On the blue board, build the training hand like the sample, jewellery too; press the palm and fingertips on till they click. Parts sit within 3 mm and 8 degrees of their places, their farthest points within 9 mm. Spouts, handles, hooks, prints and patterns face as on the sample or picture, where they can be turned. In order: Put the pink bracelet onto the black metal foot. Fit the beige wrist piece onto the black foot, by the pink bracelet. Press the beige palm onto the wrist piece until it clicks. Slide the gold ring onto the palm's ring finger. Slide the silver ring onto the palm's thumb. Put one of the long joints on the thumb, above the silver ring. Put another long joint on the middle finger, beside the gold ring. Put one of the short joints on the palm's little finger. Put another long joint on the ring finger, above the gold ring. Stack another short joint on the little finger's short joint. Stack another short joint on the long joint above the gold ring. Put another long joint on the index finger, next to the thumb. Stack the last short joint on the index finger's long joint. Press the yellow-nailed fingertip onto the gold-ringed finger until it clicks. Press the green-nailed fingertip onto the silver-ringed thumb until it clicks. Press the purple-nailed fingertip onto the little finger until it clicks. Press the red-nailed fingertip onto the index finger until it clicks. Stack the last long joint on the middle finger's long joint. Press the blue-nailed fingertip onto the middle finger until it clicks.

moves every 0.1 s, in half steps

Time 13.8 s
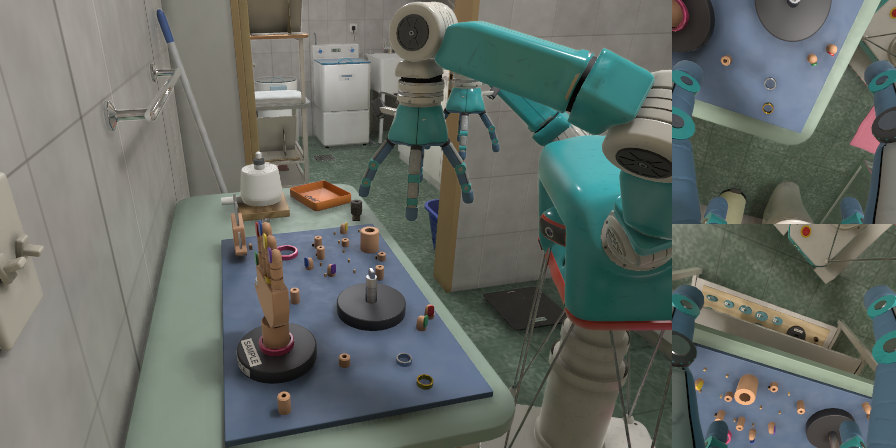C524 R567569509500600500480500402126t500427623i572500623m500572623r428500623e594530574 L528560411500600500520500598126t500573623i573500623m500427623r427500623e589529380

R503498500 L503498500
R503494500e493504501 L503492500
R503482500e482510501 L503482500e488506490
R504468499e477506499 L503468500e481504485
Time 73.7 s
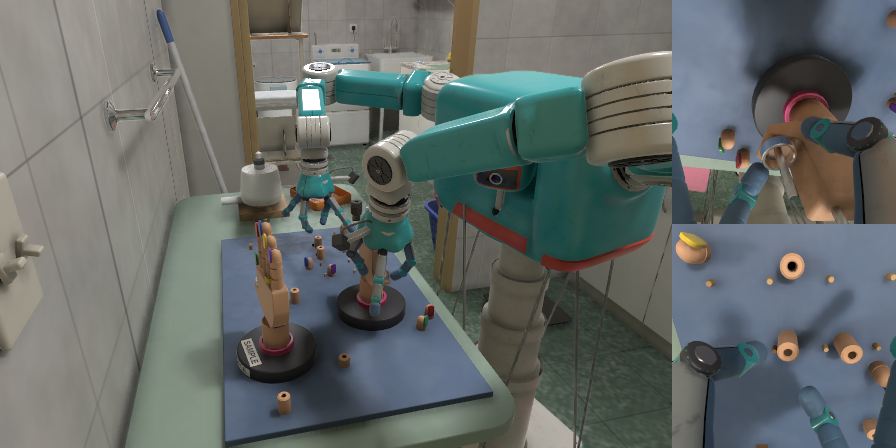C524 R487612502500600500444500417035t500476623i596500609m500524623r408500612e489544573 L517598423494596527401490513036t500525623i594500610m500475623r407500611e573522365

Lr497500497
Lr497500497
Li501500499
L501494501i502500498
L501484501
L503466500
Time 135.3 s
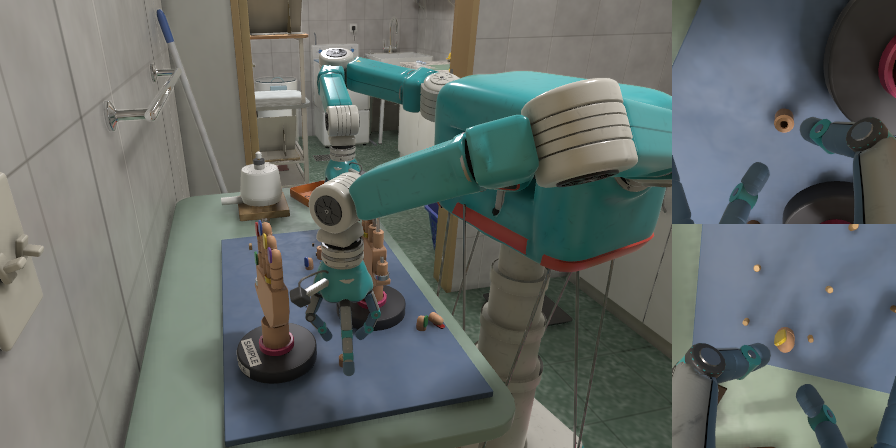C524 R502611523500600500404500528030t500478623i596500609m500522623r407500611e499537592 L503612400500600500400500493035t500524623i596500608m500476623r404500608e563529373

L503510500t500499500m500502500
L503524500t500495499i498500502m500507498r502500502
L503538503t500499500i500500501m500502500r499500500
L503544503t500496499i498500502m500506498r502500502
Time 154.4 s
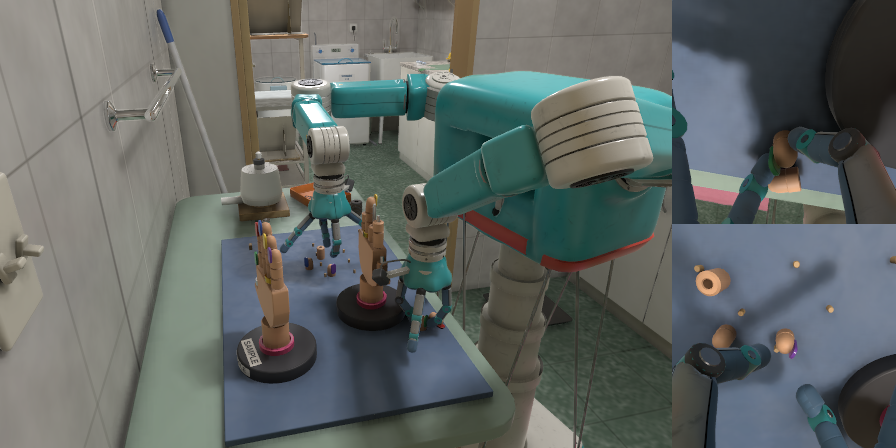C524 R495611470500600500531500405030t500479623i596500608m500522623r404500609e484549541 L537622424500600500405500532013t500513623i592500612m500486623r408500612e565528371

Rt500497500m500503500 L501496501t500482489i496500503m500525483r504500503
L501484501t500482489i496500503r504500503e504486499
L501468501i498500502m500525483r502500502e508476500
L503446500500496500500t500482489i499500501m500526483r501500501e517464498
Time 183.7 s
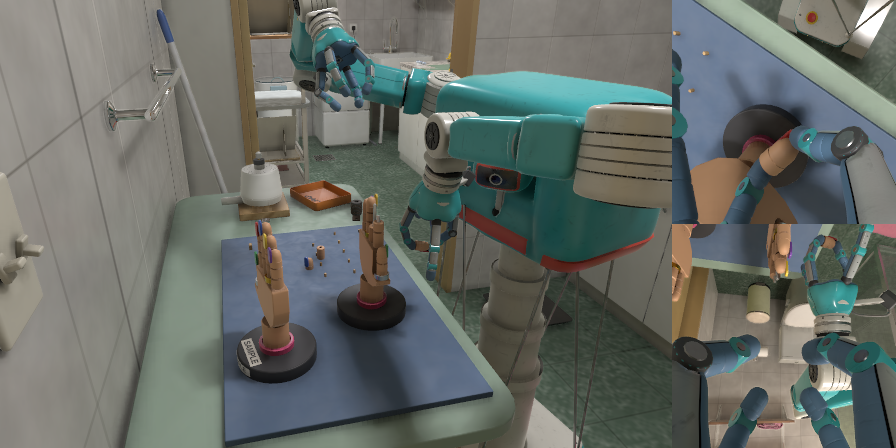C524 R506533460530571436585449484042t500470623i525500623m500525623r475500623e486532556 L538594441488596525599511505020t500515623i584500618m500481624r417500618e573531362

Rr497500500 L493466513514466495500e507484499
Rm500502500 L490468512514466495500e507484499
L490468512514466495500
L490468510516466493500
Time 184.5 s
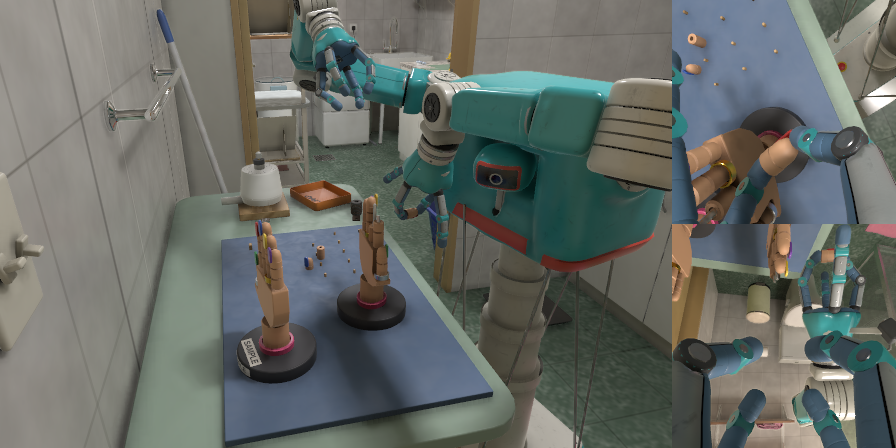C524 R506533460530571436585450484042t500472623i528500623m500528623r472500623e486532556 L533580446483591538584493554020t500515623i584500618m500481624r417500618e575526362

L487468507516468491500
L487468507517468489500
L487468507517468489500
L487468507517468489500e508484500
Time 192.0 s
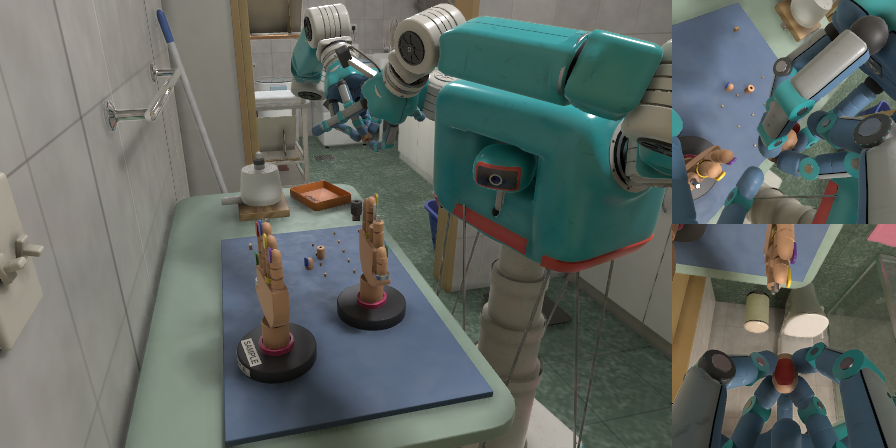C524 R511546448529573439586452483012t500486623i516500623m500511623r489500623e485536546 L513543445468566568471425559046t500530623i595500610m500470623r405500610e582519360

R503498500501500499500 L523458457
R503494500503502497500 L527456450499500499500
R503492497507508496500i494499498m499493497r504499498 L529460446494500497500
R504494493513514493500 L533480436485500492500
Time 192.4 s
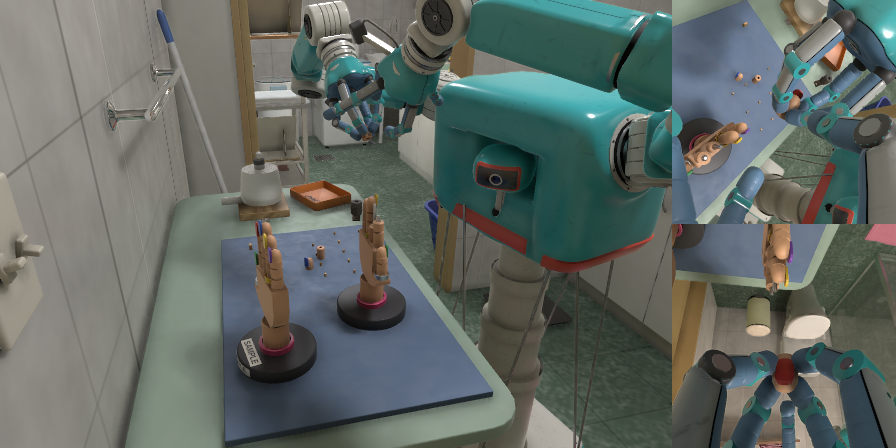C524 R511545448529575441584450478012t500486623i516500623m500511623r489500623e485535545 L519534433469569566469427561047t500530623i595500610m500470623r405500610e590517356

R506500489517520489500 L538500426476500489500
R506506489520526489500 L539516422471500486500
R506508489522528488500e508472479 L539524422468500483500e533486494
R505508487522528488500e509472478 L538526423466500485500e530486497
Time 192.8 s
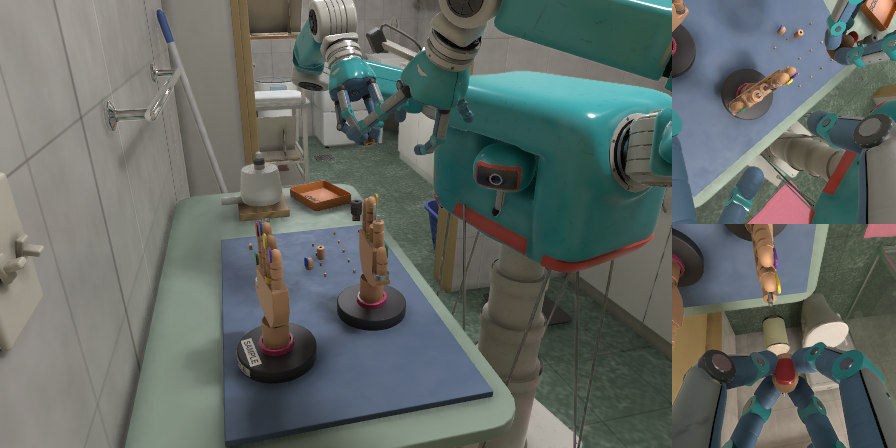C524 R512547445525581448573448455012t500486623i516500623m500511623r489500623e487529541 L528539415478584549462446576047t500530623i595500610m500470623r405500610e598515354

R506510486522528488500 L538526423466500485500e527490497
R506512486522530491500t500505498i493499497m499493497r504499498 L539528422466500485500
R505512487522530491500i493499497m499493497r504499498 L538526423466500485500
R506512489520530492500i493499497m499493497r504499498 L539526425465500483500
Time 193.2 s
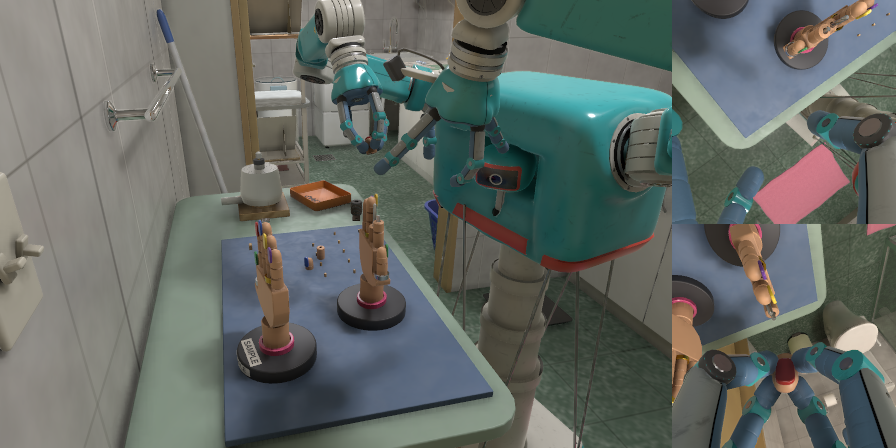C524 R513550442521587456556452432012t500486623i516500623m500511623r489500623e489525535 L536546397488596526458471586047t500530623i595500610m500470623r405500610e604514353

R506514489520532492500i494499498m499493497r504499498 L538526426466500485500
R505514487520532492500i494499497m499493496r504499497 L535526429469500485500
R506512486519532493500i493499497m499493496r504499498 L533524436471500486500
R506514486519532493500i493499497m499493496r504499498 L523516454479500489500
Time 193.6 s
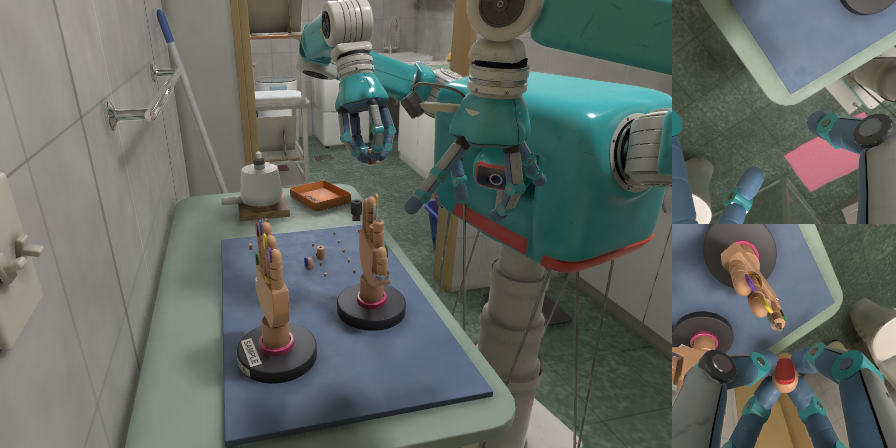C524 R514554440517592465534461414012t500486623i516500623m500511623r489500622e491521528 L543552382499600504456496590047t500530623i595500610m500470623r405500610e608515352

R507514487517532495500i494499497m499493497r504499498 L514508474487500495500
R506514489519532496500i494499497m498493497r505499498 L507502487
R506514489519532496500t500505497i494499497m498493497r505499498 L506498497499500499500
R506514486517534498500i494499497m498493496r505499498
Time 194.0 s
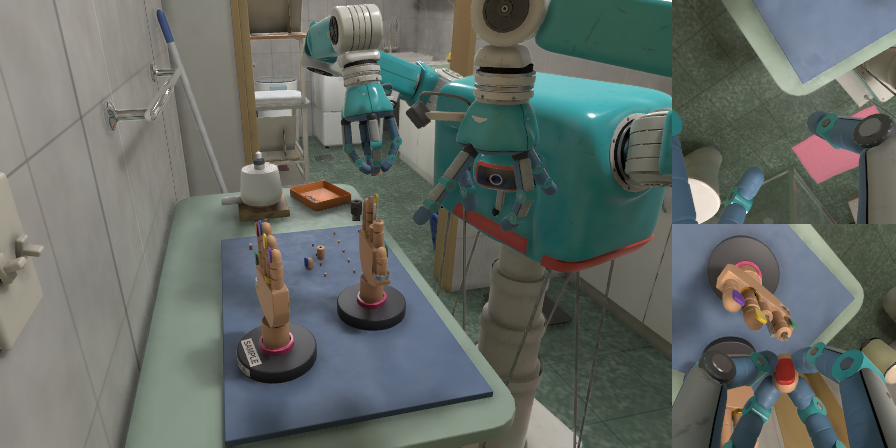C524 R515558437513596475510473404012t500486623i516500623m500511623r489500623e494519521 L545553379501600500456500590047t500530623i595500610m500470623r405500610e609515351

R505514487516534499500i494499498m498493497r505499498e519482471
R505514487516534499500i494498498m498493497r504499498
R507514487516534499500i494498498m498493497r504499498
R506516486516534502500i493498497m498493496r504499498
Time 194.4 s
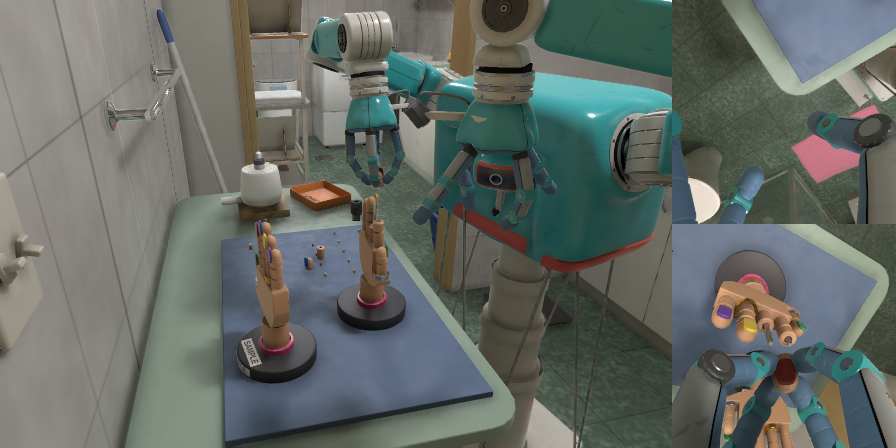C524 R515562434508598484484485402012t500486622i516500623m500511623r489500623e498516515 L545553379501600500456500590047t500530623i595500610m500470623r405500610e609515351

R506514486516534502500i493498497m498493496r504499498
R506514489514534503500i494498497m498493496r504499498
R506514489514534503500i494498497m498493497r504499498
R505512487513534505500i494498497m498493497
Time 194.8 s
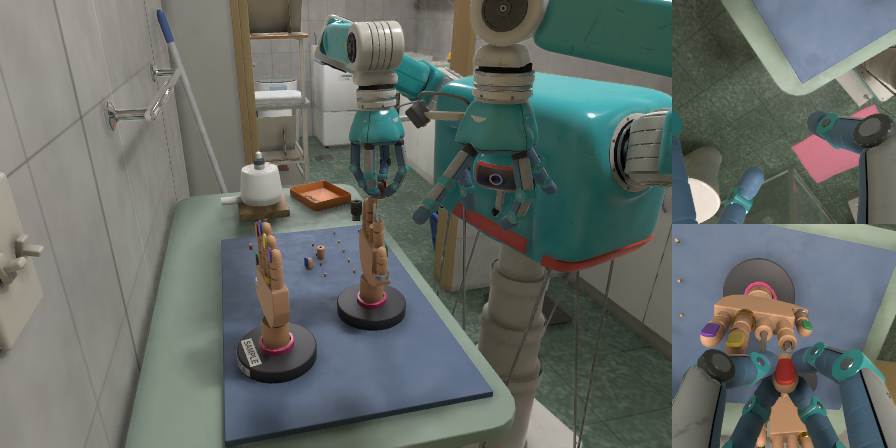C524 R516566431503600494459496409012t500486622i516500623m500511623r489500623e503515507 L545553379501600500456500590047t500530623i595500610m500470623r405500610e609515352

R505512487513530505500i494498498m498493497
R504508493508522503500i494498498m498493497
R504504496504512502500i494498498m498493497
R501500499501506501500i494498497m498493496
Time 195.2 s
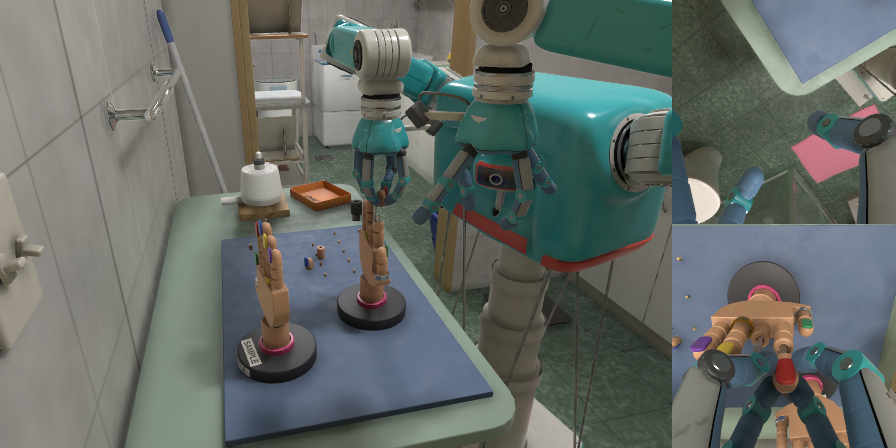C524 R517568430500600499446500416012t500486622i516500623m500511623r489500623e507516502 L545553379501600500456500590047t500530623i595500610m500470623r405500610e609515352

Ri494498497m498493496
Ri494498497m498493496
Ri494498498m498493497
Rt500506497i492498496m498491495r506499497
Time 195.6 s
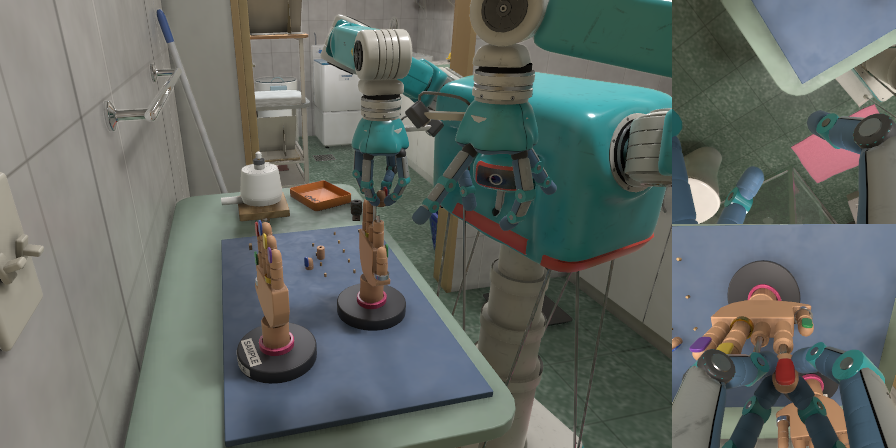C524 R516568430500600499446499416012t500486622i516500623m500511623r489500623e507515502 L545553379501600500456500590047t500530623i595500610m500470623r405500610e609515351

R501502501500500503500t500511494i485498492m498484491r512499493
R501506501500500506500t499514492i480498488m498479487r517499490
R500508503500500506500i480498489m498480488r516499491
R500508503498500504500i480498489m498481488r515499491
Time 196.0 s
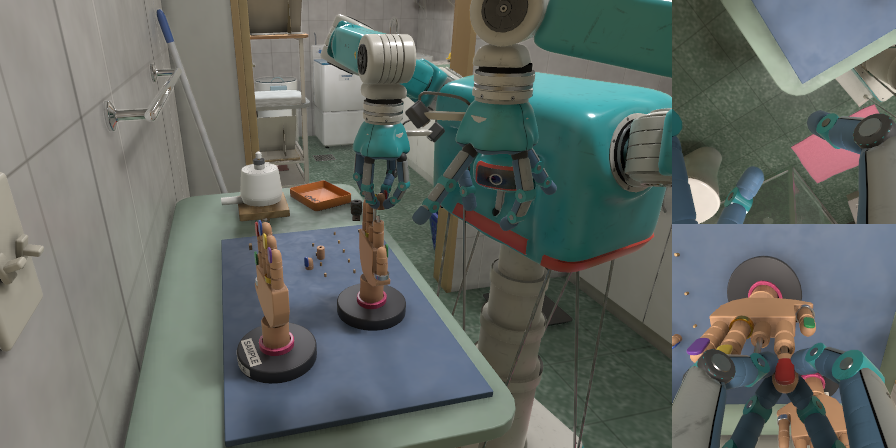C524 R516569430497600499446498416010t500486622i515500622m500510622r491500622e507515502 L545553379501600500456500590047t500530623i595500610m500470623r405500610e609515351

R500504503498500504500i480498489m498481488r515499491e501494501
R501500501i481498489m498481487r515499491e503492500 Le503494503
Ri481498489m498481487r515499491
Ri481497489m498481488r515498491
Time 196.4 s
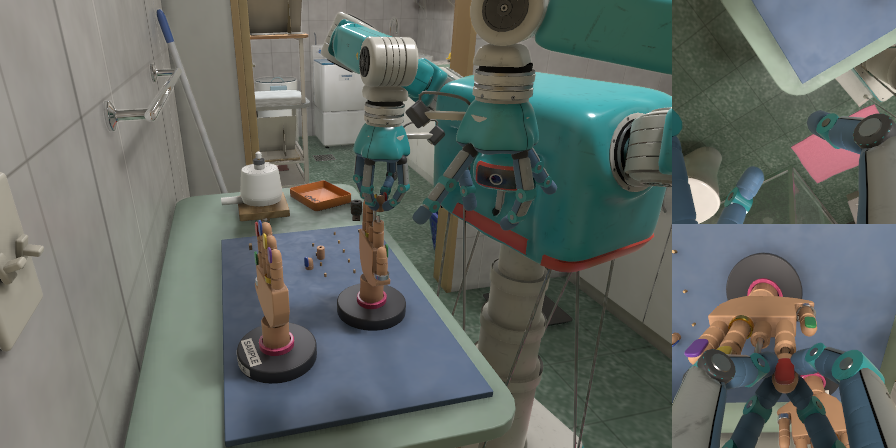C524 R516570430495600499446496416010t500486622i515500622m500510622r491500622e507515502 L545553379501600500456500590047t500530623i595500610m500470623r405500610e609514352

Ri481497489m498481488r515498491
R500504500501502499500i481497489m498481488r515498491 L500498500
R500510500502502496500i481497489m498481488r515498491
R500512500i481497489m498481488r515498491
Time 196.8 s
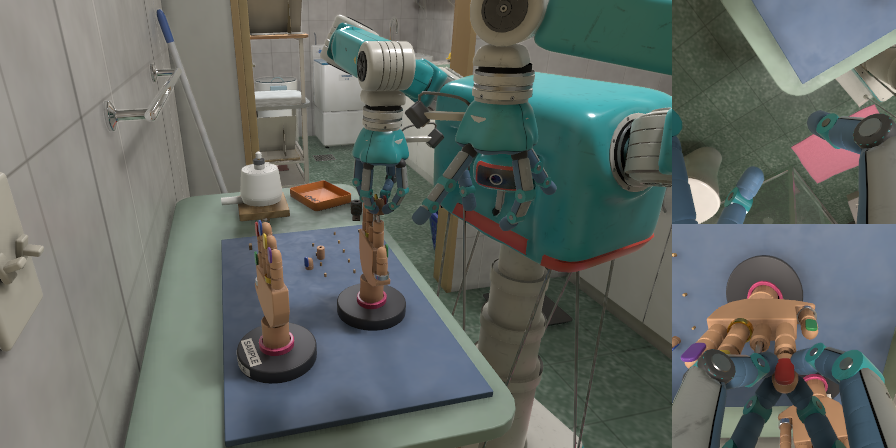C524 R516572430497600499445498416010t500486622i515500622m500510622r491500622e507516502 L545553379501600500456500590047t500530623i595500610m500470623r405500610e609514352

R500512500i481497489m498481488r515498491
R501512501i481497489m498481488r515498491
R501514501t499515491i479497488m498480487r516498490
R501518501t499517490i477497486m497477485r518498489
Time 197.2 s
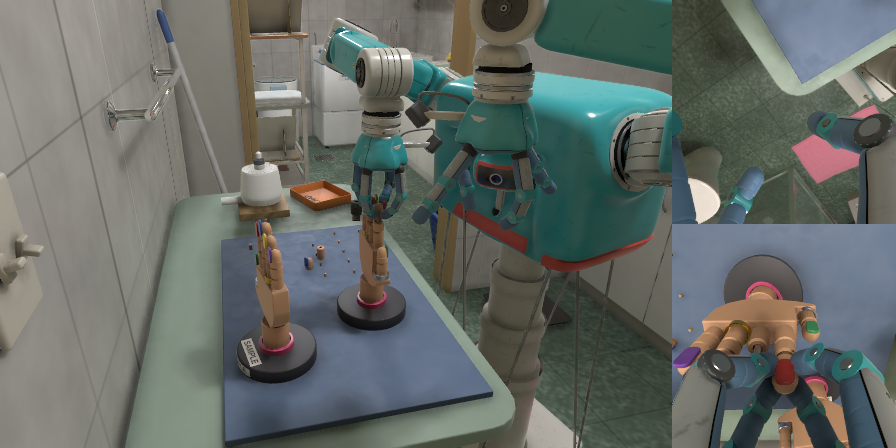C524 R516574430497600499445498416010t500486622i515500622m500510622r491500622e506517502 L545553379501600500456500590047t500530623i595500610m500470623r405500610e609514352

R503516500t499518489i475497484m498475482r520498487
R504514502t499519488i473497483m498474481r521498486
R504514502t499519488i474497483m498474481r521498486
Rt499519488i474497483m498475482r521498486
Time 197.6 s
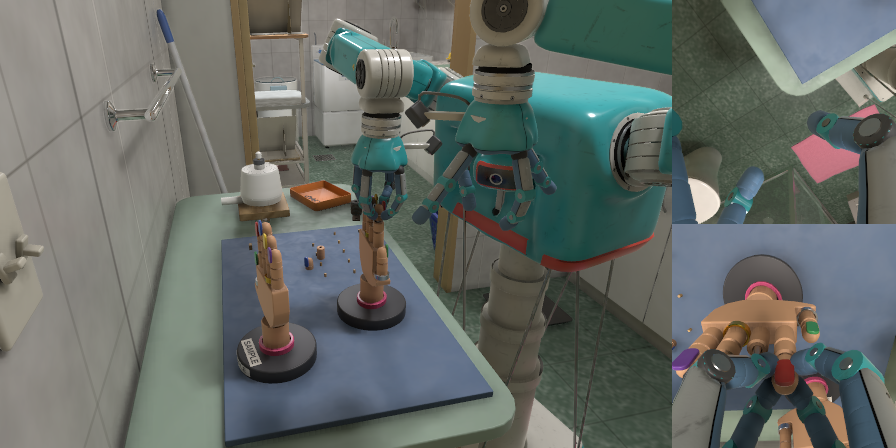C524 R516574430497600499445497416010t500487622i515500622m500510621r491500621e506517502 L545553379501600500456500590047t500530623i595500610m500470623r405500610e609514352

Rt499519488i474497483m498475482r521498486
R503514500i474497483m498475481r521498486
R503516500i474497483m498475481r521498486
R504520502t499519488i474497483m498475482r521497486
R504524502t499519488i474497483m498475482r521497486
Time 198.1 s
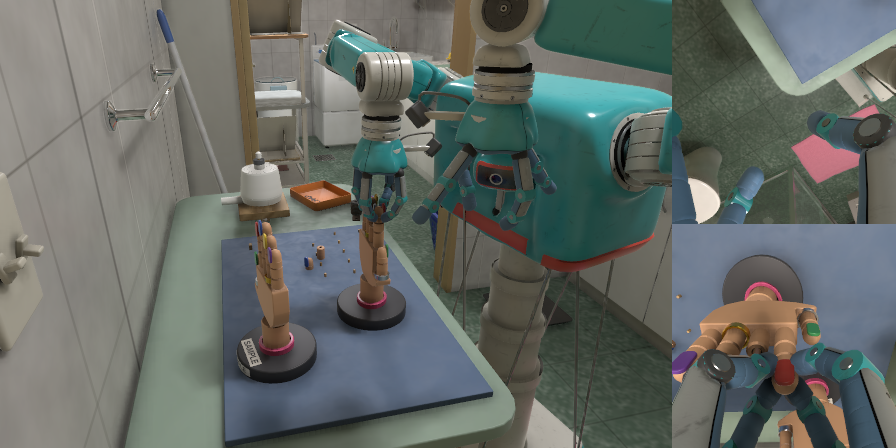C524 R516575430497600499445497416009t500486622i515500622m500509621r491500621e506518502 L545553379501600500456500590047t500530623i595500610m500470623r405500610e609514352

R503520500t500518490m500475483r524500483
hold
hold
hold
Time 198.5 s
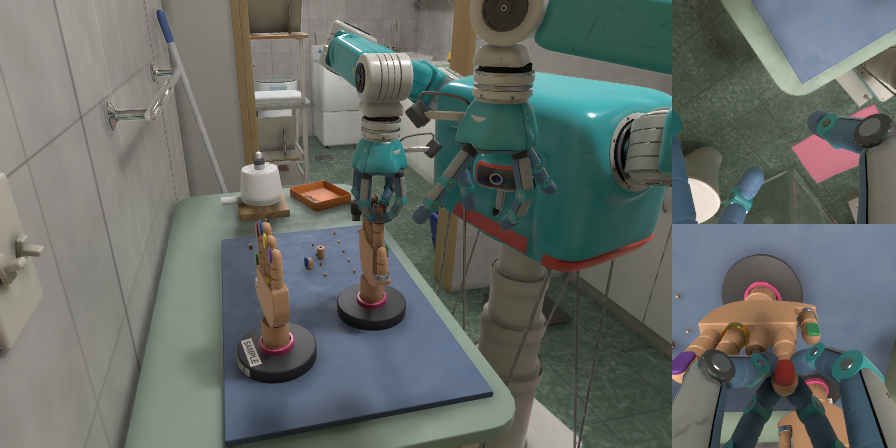C524 R516575430497600499445497417009t500486622i515500622m500509621r492500621e506518502 L545553379501600500456500590047t500530623i595500610m500470623r405500610e609514352

R504512502
R504504502
R504498502
R504492502
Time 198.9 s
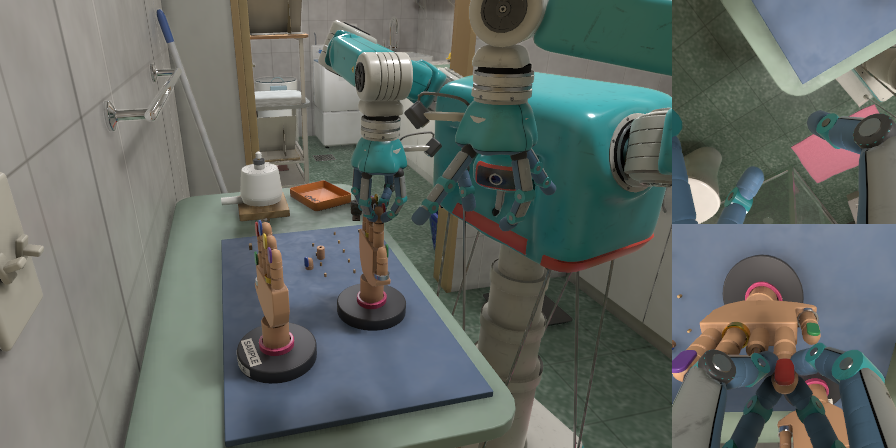C524 R516575430497600499445498416010t500486622i515500622m500509621r491500621e506518502 L544553379501600500456500590047t500530623i595500610m500470623r405500610e609514352

R504492502
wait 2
Rt500510495i486500493m500486492r513500492
Rt500499500i499500500m500499500r501500500
Rt500499500i501500500m500501500r499500500
Rt500498500i502500500m500502500r498500500
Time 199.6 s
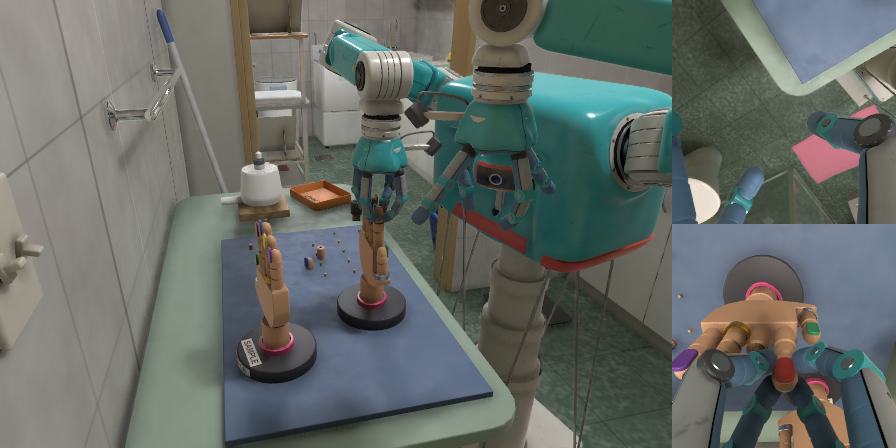C524 R516575430497600499445498416013t500484623i517500623m500511623r490500623e506518502 L544553379501600500456500590047t500530623i595500610m500470623r405500610e609514352

Rt500497499i503500499m500503499r497500499
Rt500492500i508500500m500511500r489500500
Rt500489500i512500500m500517500r483500500
Rt500492501i508500501m500513501r486500501
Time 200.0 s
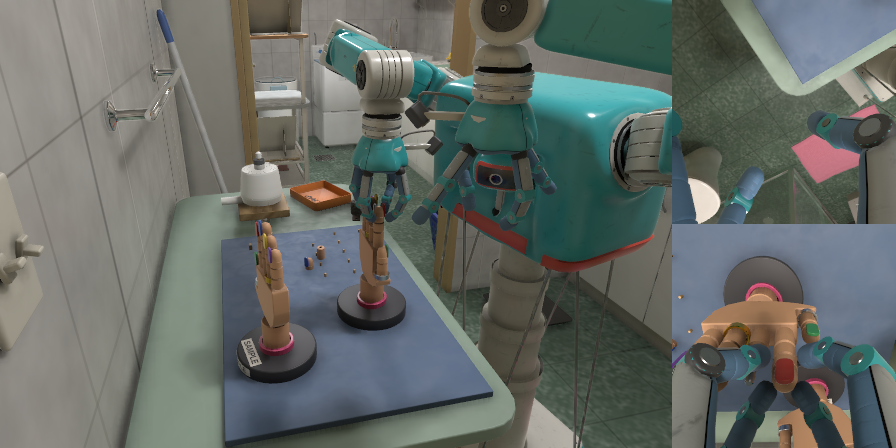C524 R516574430497600499445498416030t500477623i524500622m500520622r481500622e506518502 L545553379501600500456500590047t500530623i595500610m500470623r405500610e609514352

Rr492500501
hold
hold
hold
R501490501
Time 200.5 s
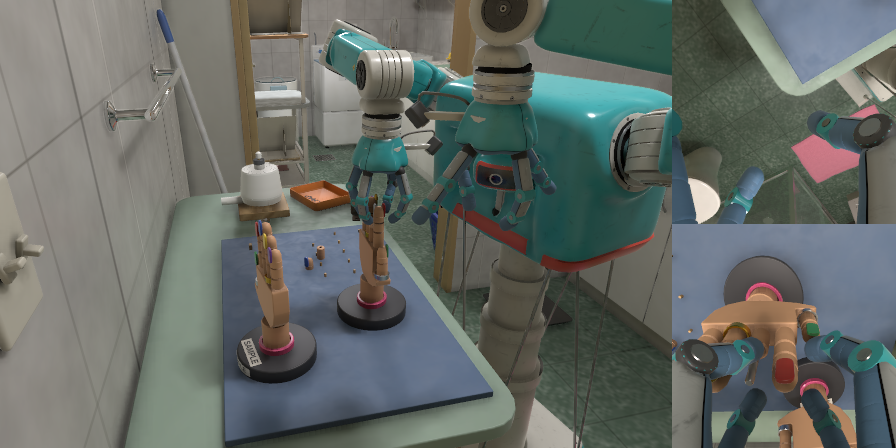C524 R516574430497600499445498416041t500473624i528500623m500527623r473500623e506518502 L544553379501600500456500590047t500530623i595500610m500470623r405500610e609514352

R501480501
R501468501
R503460500
R503464500
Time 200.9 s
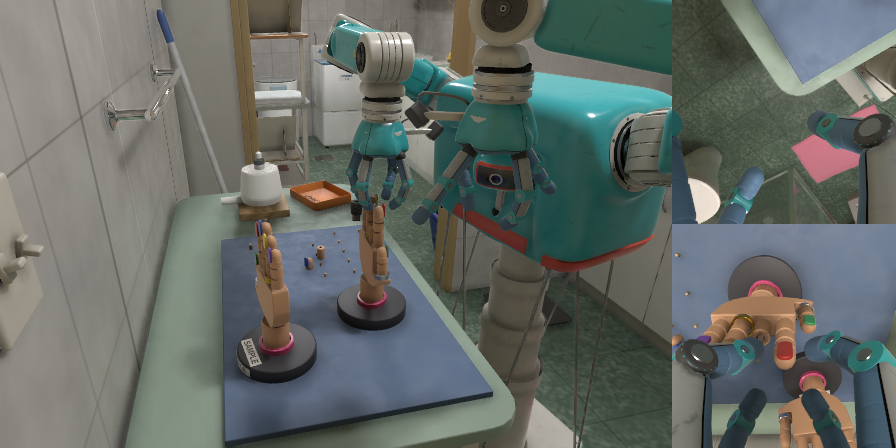C524 R516568430497600499445498416041t500473624i528500623m500527623r473500623e507515502 L545553379501600500456500590047t500530623i595500610m500470623r405500610e609514352

R501476501
hold
hold
hold
R503496500t500497500i504500501m500503501r496500501
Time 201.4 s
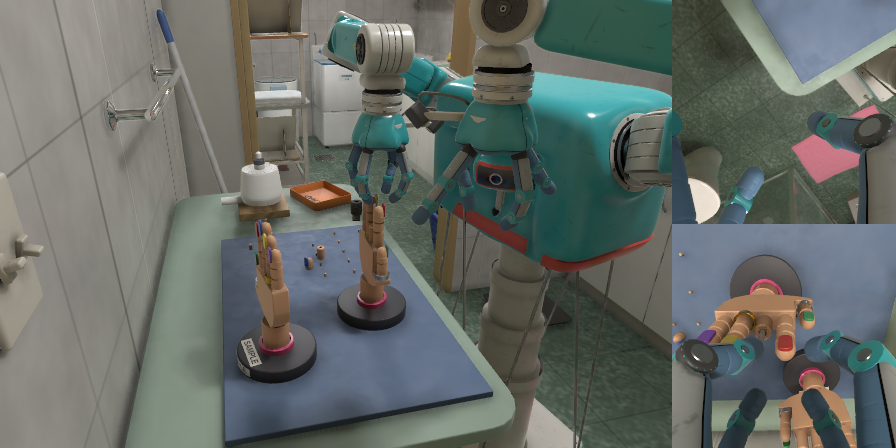C524 R516566430497600499445498416041t500473624i528500623m500527623r473500623e507514502 L545553379501600500456500590047t500530623i595500610m500470623r405500610e609514352

Rt500487503i516500503m500513503r484500503
Rt500471504i539500501m500529504r461500501
Rt500465501i557500489m500538500r442500489
Rt500469497i546500487m500533497
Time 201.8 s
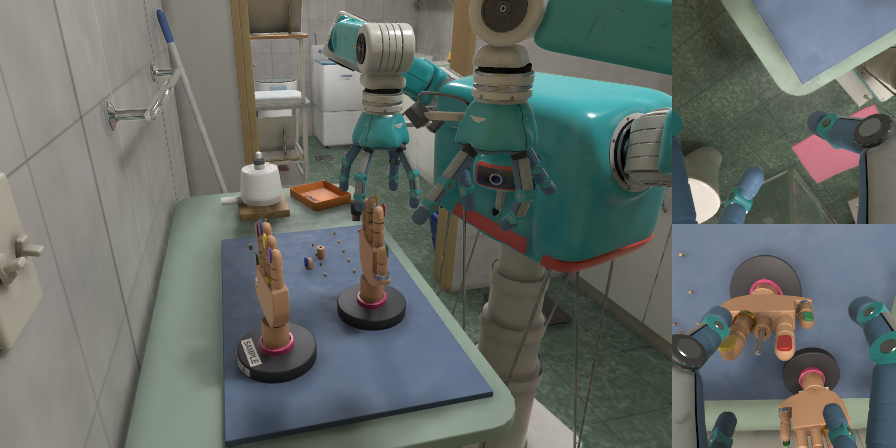C524 R516566430497600499445498416105t500440627i573500623m500559627r427500623e508514502 L544553379501600500456500590047t500530623i595500610m500470623r405500610e609514352

Rt500481496
Rt500491497i512500492r488500493
Ri508500494r492500494
Ri506500495r493500494
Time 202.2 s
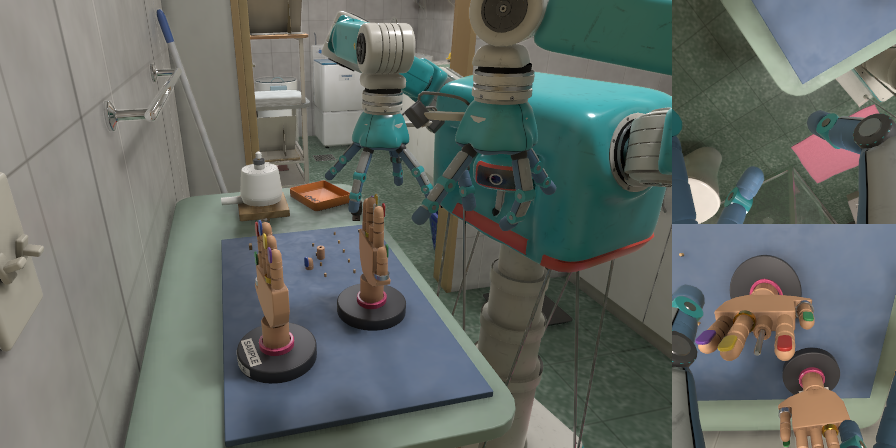C524 R516566430497600499445498416126t500427623i592500612m500572624r407500612e508514502 L544553379501600500456500590047t500530623i595500610m500470623r405500610e609514352

R501492504t500508500i506500496m500492500e503490503
R501482507500502500500t500512500m500489500
R503478527500506500500t500511499m500490499
R504484557500512500500t500509499m500491499
